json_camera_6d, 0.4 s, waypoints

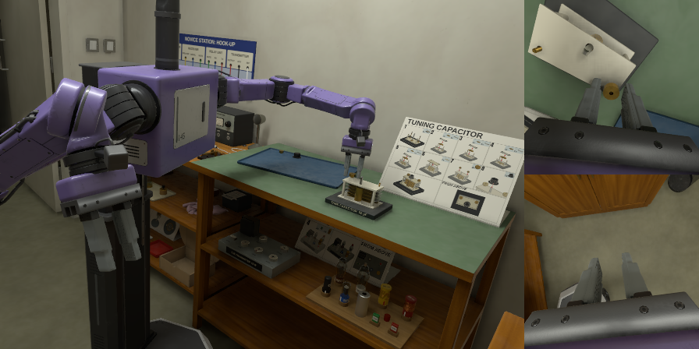R -201 116 566, 25 97 6, -60 20 -77, 31. L 305 -5 1364, -9 94 33, -94 -18 29, 31. Base. Camera 511, 9 -94 -32
{"right": {"position": [-0.201, 0.116, 0.566], "rotation": [0.761, -0.156, -0.630, -0.600, 0.201, -0.774], "gripper": 0.031}, "left": {"position": [0.305, -0.005, 1.364], "rotation": [-0.331, 0.283, -0.900, -0.940, -0.185, 0.287], "gripper": 0.031}, "base": [0.000, 0.000, 0.000]}

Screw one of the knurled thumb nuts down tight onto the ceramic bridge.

{"right": {"position": [-0.201, 0.116, 0.566], "rotation": [0.761, -0.156, -0.630, -0.600, 0.201, -0.774], "gripper": 0.031}, "left": {"position": [0.306, -0.005, 1.364], "rotation": [0.558, 0.315, -0.768, -0.825, 0.112, -0.554], "gripper": 0.031}, "base": [0.000, 0.000, 0.000]}
